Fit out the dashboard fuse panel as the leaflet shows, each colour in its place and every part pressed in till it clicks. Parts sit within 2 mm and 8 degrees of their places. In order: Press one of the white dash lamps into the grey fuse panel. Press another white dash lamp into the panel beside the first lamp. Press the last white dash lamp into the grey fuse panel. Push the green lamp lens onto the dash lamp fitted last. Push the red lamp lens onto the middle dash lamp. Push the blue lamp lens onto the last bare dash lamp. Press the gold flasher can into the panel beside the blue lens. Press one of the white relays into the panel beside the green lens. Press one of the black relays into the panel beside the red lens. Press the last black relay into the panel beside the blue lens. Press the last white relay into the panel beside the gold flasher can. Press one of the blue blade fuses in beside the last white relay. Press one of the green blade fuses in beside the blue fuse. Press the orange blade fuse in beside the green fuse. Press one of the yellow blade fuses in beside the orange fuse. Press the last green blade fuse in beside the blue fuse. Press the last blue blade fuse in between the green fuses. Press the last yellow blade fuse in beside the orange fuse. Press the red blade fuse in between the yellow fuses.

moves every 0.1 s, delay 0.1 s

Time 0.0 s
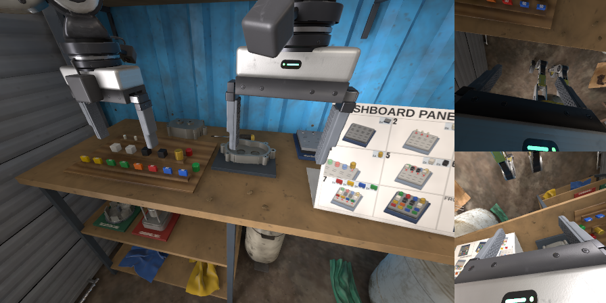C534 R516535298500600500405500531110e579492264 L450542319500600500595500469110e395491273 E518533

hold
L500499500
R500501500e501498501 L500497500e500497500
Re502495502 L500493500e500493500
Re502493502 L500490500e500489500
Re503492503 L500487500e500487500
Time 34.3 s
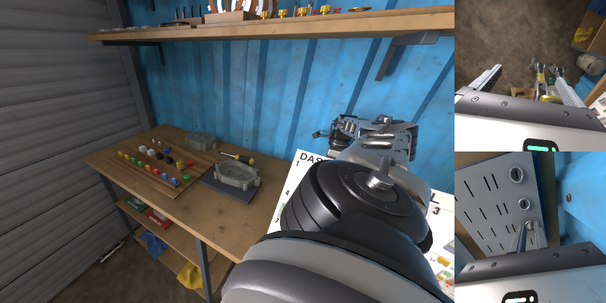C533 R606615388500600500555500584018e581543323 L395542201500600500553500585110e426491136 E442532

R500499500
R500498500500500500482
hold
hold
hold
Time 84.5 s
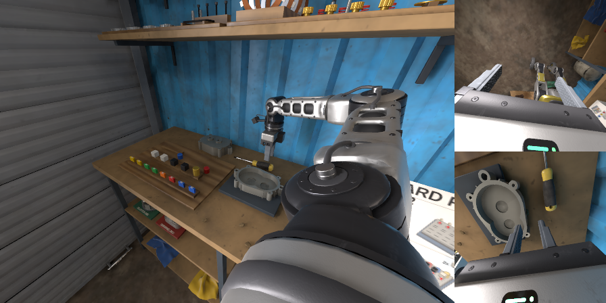C533 R537601394500600500554500584034e570532333 L395542201500600500553500585110e426491136 E442532

R446507506500499500500
R446508506
R446509506
R445510506
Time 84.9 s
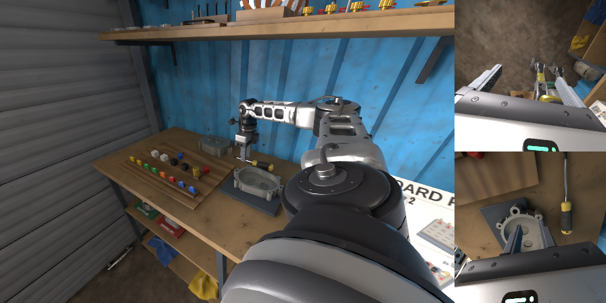C533 R516604396501600500554500584034e560539340 L395542201500600500553500585110e426491136 E442532

R445511505
R446512505
R450512505
R454514505
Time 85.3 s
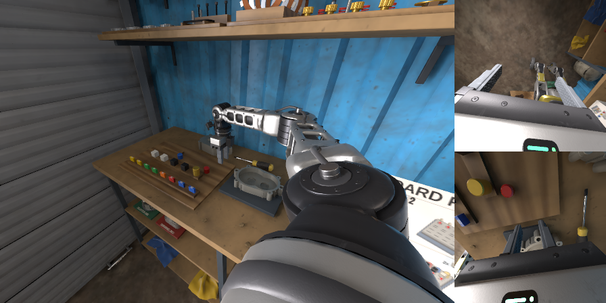C533 R490609399501600500554500584034e535548346 L395542201500600500553500585110e426491136 E442532

R464514503
R477513502
R489510502
R496507501
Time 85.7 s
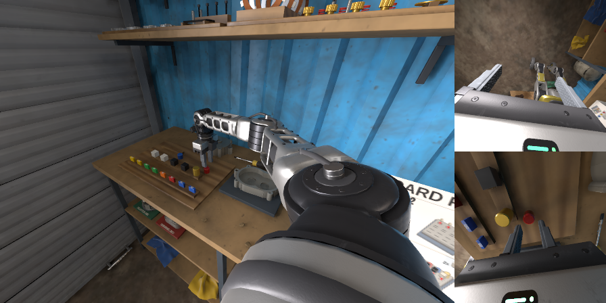C533 R477614400501600500554500584034e523551346 L395542201500600500553500585110e427491136 E442532

hold
R501501500
hold
hold
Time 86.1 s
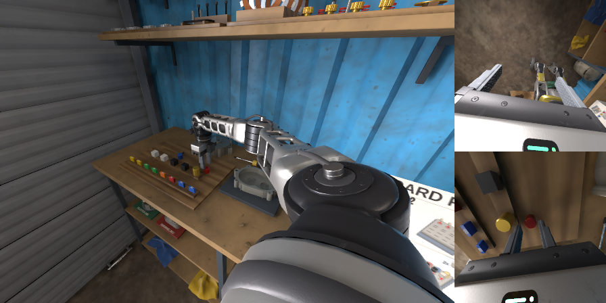C533 R476616400501600500554500584034e522552346 L395542201500600500553500585110e426491136 E442532

hold
R500503500
R500507500
R500513500
R500517500
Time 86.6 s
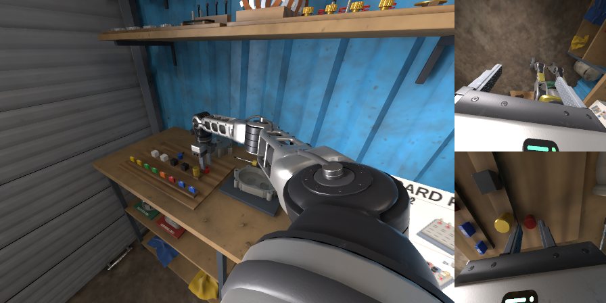C533 R476618401500600500554500584034e521553346 L395542201500600500553500585110e426491136 E442532

R500515500500499500500
R501510500
R500505500
hold
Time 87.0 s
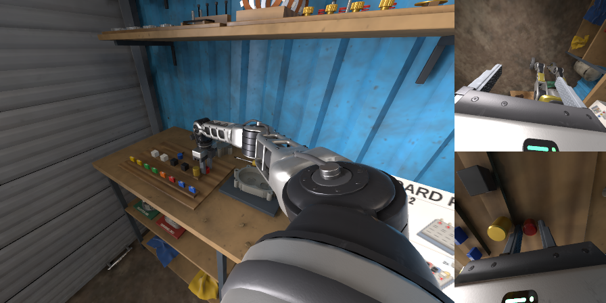C533 R476624400500600500553500585034e520555345 L395542201500600500553500585110e426491136 E442532

hold
R500500500500500500466
hold
hold
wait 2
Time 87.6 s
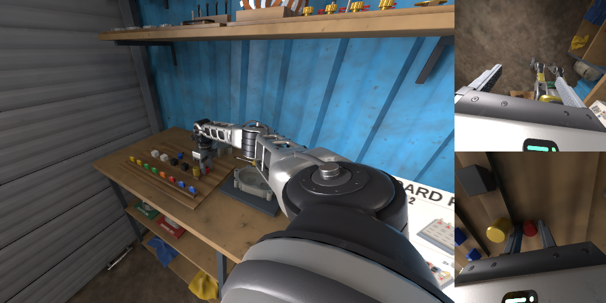C533 R476624400500600500553500585027e520555345 L395542201500600500553500585110e426491136 E442532

hold
R500499500
R501494500
R503487500
R512479499
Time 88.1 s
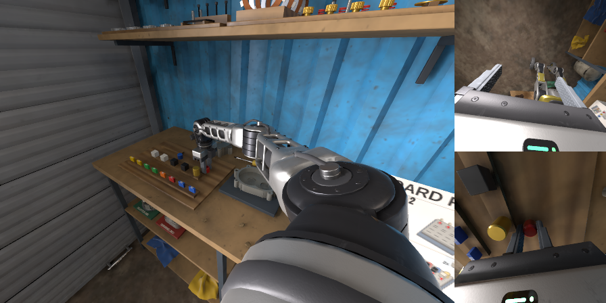C533 R476621400500600500553500585026e521554345 L395542201500600500553500585110e426491136 E442532

R524473497
R537474495
R546478494
R550483494
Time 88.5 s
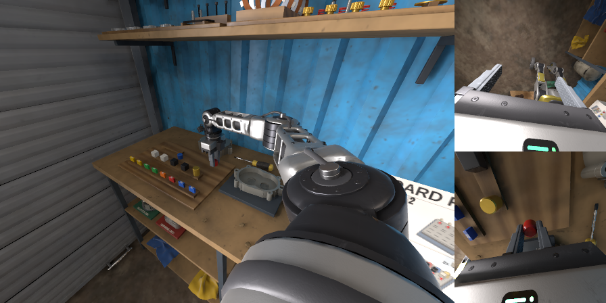C533 R488612399500600501553499585026e534549346 L395542201500600500553500585110e426491136 E442532

R551486494
R552488494
R552490494
R552491493
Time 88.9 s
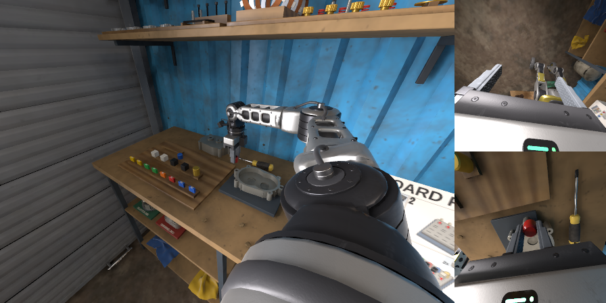C533 R511605396500600501553499585026e554542342 L395542201500600500553500585110e426491136 E442532

R552492494
R553493494e530481481
R553494494499501500500e527483479
R553495494e523486481
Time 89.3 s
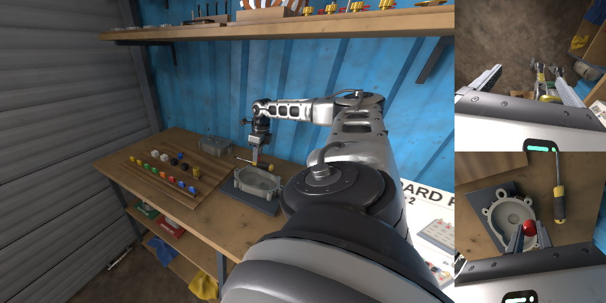C533 R537602393500600500554500584026e572531332 L395542201500600500553500585110e426491136 E442532

R553495494e521487480
R553495494
R553496494
R553497494
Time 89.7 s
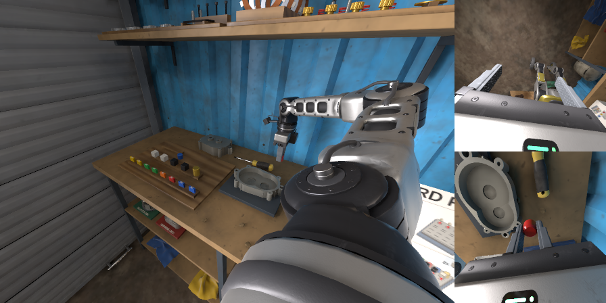C533 R560600390500600499554500584026e580526324 L395542201500600500553500585110e426491136 E442532

R551497494
R542498495
R531498496
R521499498
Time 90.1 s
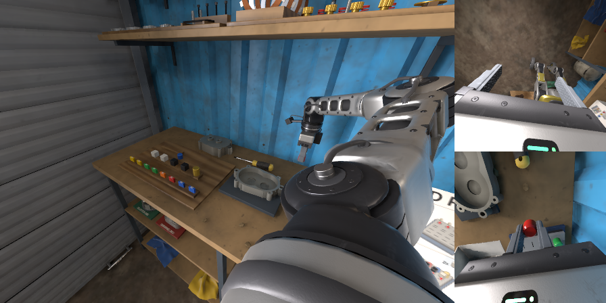C533 R577599388500600499554501584026e583524320 L395542201500600500553500585110e426491136 E442532

R514500499
R507500499e503504496
Re502502497
hold
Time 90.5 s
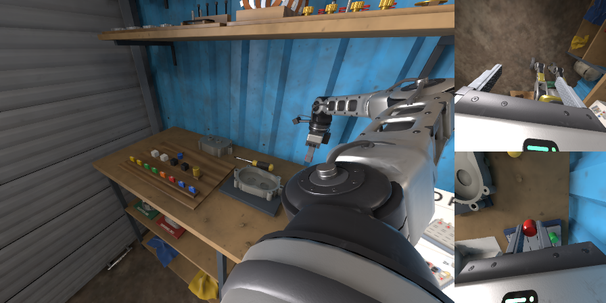C533 R582599387500600500554500584026e584524318 L395542201500600500553500585110e426491136 E442532

hold
B499500500
B490500500
B475500499
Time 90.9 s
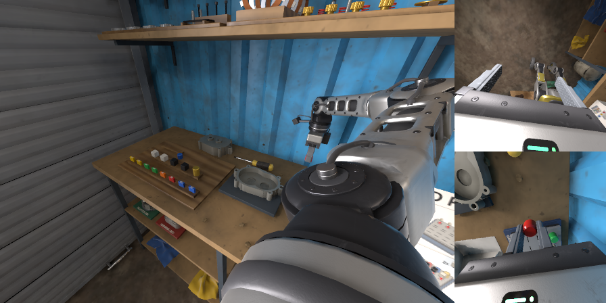C533 R583599387501600499554500584026e585524318 L395542201500600500553500585110e427491136 E442532

B462500499
R503499499501501501500 B457500498
R501500500 B462500499
R499500500500500500500 B475500499
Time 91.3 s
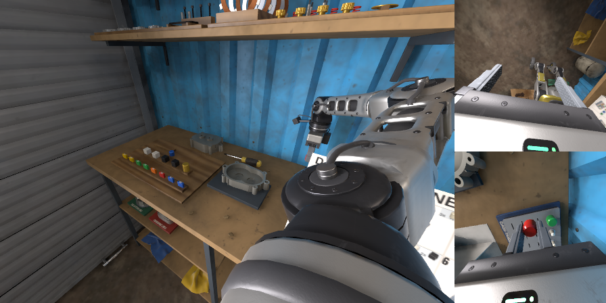C533 R582599387500600500555500584026e584524318 L395542201500600500553500585110e426491136 E442532

R498500501
hold
hold
hold
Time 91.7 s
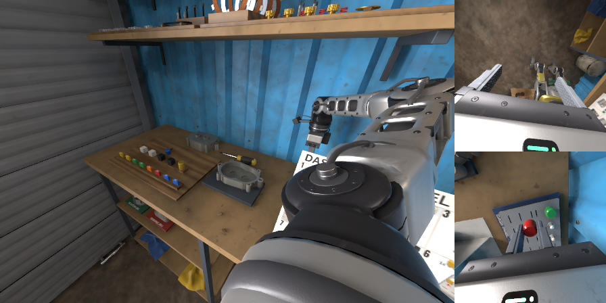C533 R582599387500600500554500584026e585524318 L395542201500600500553500585110e427491136 E442532

hold
hold
hold
hold
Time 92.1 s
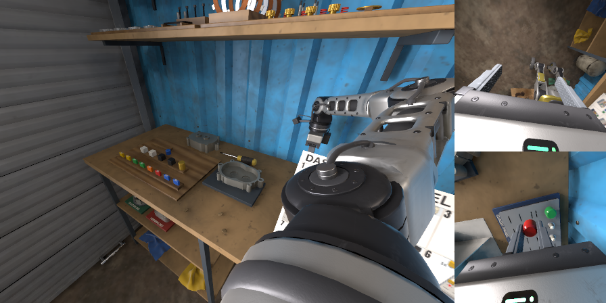C533 R583599387500600500554500584026e584524318 L395542201500600500553500585110e427491136 E442532

hold
R506502501
R513504503
R522507506
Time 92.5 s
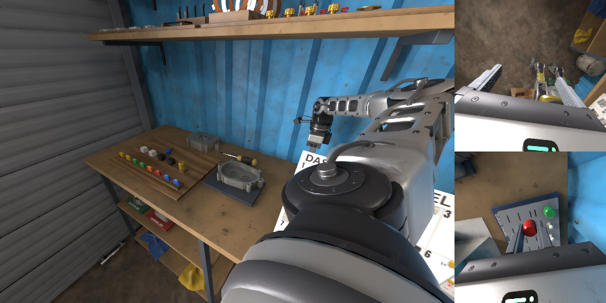C533 R585599388500600500554500584026e584525319 L395542201500600500553500585110e427491136 E442532

R530511509
R533516510
R530519508
R519518505
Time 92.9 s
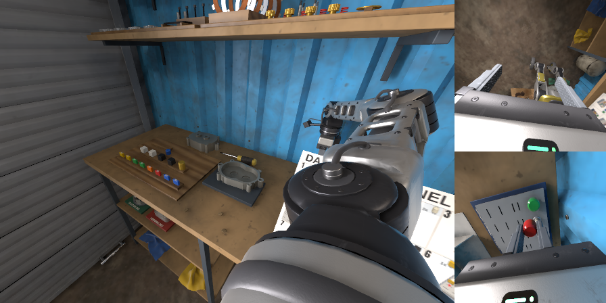C533 R598606391499600500554501584026e580532325 L395542201500600500553500585110e426491136 E442532

R507515502
R501510501
R500505500
hold
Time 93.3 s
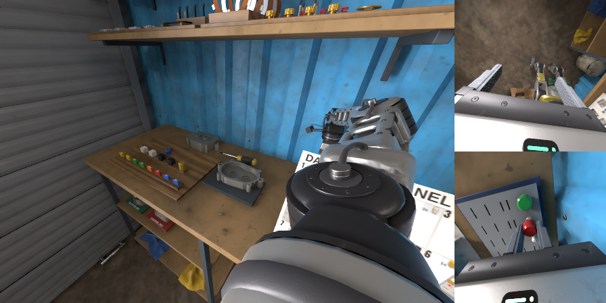C533 R600611392500600500554500584026e578534327 L395542201500600500553500585110e426491136 E442532

hold
hold
R500505500
R500510500
R500509500
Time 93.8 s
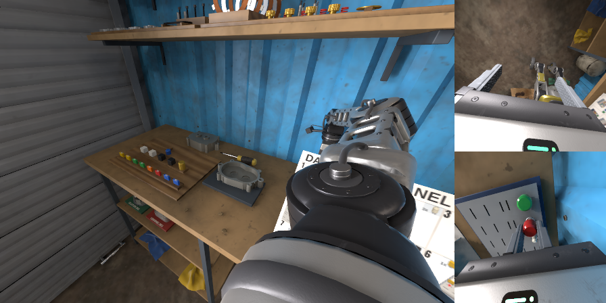C533 R600612392500600500554500584026e577535328 L395542201500600500553500585110e426491136 E442532

R500506500
R500504500
R500503500
hold
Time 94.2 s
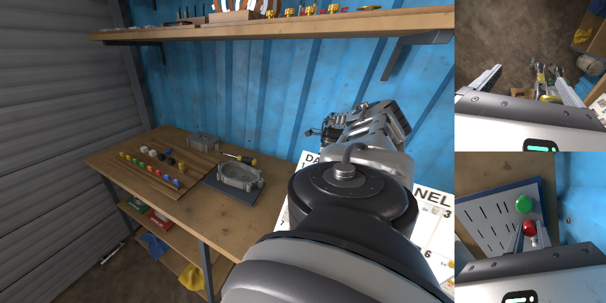C533 R600615392500600500554500584026e576536328 L395542201500600500553500585110e426491136 E442532

hold
hold
R500504500
R500508500
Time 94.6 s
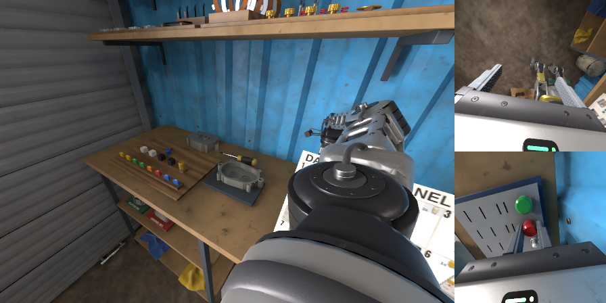C533 R600616392500600500554500584026e576537329 L395542201500600500553500585110e426491136 E442532

R500507500
R500509500
hold
hold
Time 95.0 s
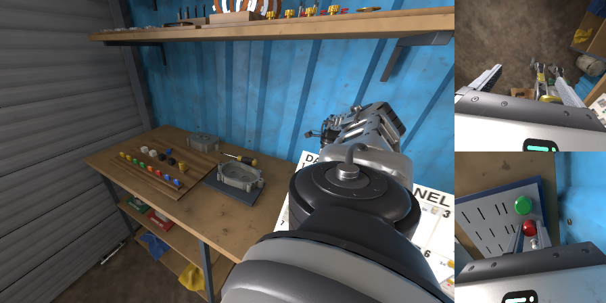C533 R601616392500600500555500584026e576537330 L395543201500600500553500585110e427491137 E442532

R500503500
R500499500
R500498500
hold
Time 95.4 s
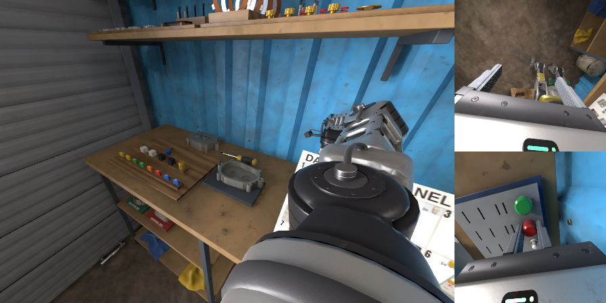C533 R600616392500600500554500584026e576536328 L395542201500600500553500585110e426491136 E442532

R500497500
hold
hold
R500499500
hold
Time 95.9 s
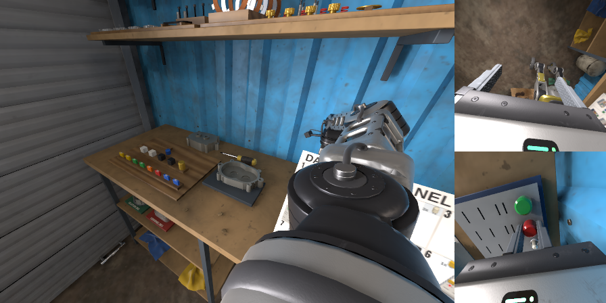C533 R600616392500600500554500584026e576537328 L395542201500600500553500585110e426491136 E442532

hold
hold
R500500500
hold
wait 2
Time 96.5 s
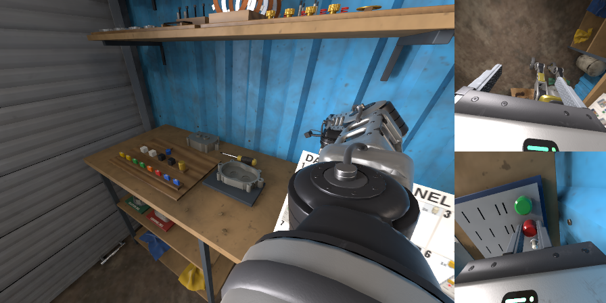C533 R600616392500600500554500584026e576537329 L395542201500600500553500585110e426491136 E442532

R500500500500500500510
R500500500500500500508
hold
hold
hold
